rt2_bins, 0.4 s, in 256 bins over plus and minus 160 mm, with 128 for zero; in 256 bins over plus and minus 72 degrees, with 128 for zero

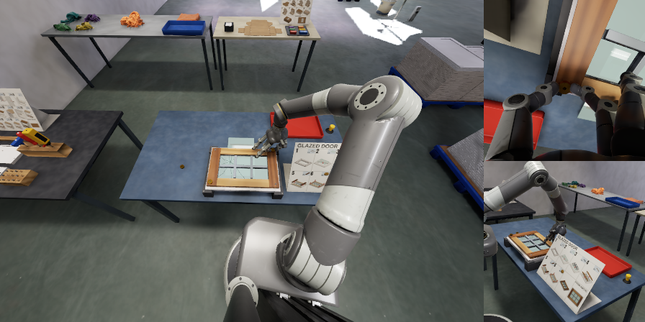R 611 100 920, 0 0 -100, -39 92 0, 19, tips 0 -22 175, 30 107 171, 0 20 177, -30 109 169. Base. Head 11 57. Camera 9 171 1681, 53 10 -84, 19 -98 0

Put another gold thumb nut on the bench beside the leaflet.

0 128 128 130 128 128 128 250 128 128 128 128 126 129 128 128 128 128 121 132 128 128 128 128 128
